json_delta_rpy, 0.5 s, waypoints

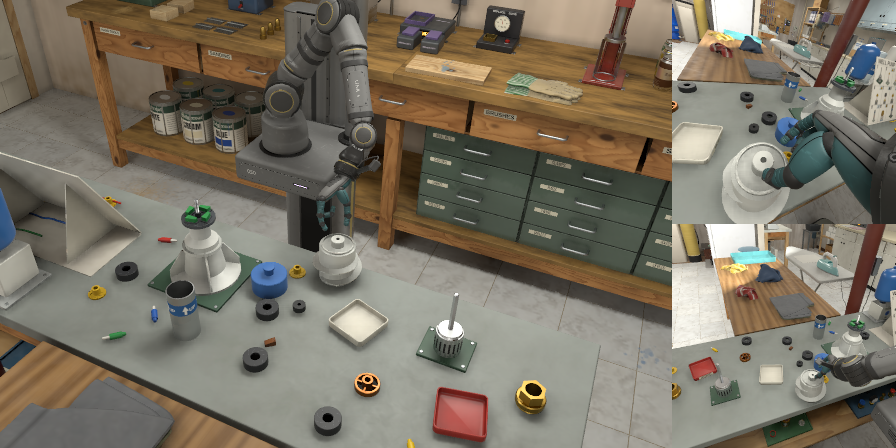R 343 296 142, 34 36 -87, 72 -69 0, 26, tips 12 12 104, 13 66 105, 6 36 63. Base. Camera 1407 796 1014, -73 -34 -60, -44 90 2

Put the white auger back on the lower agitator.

{"arm": {"position": {"x": 12.0, "y": 11.8, "z": -33.2}, "rotation": {"roll": 0.1, "pitch": 0.1, "yaw": 0.1}, "grip": 0.32, "thumb": {"thumb_x": 0.1, "thumb_y": -0.2, "thumb_z": 0.0}, "index": {"index_x": 0.0, "index_y": 0.2, "index_z": 0.0}, "middle": {"middle_x": 0.0, "middle_y": 0.1, "middle_z": -0.6}}}
